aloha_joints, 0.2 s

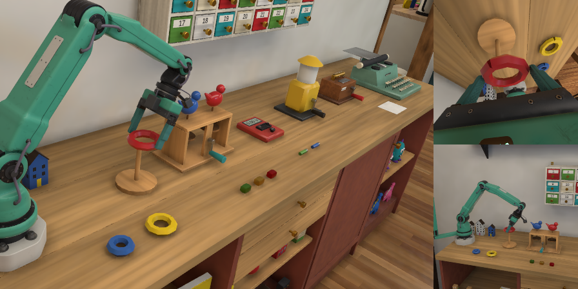R joints -46 31 89 88 0, 283 292 1039, -32 -33 -89, 72 -70 0, 98. Camera 300 -848 1636, 14 88 -46, 98 -7 16
[-0.802, 0.537, 1.553, 1.536, 0.004, 0.89]

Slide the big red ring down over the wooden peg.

[-0.829, 0.529, 1.568, 1.530, 0.005, 0.80]
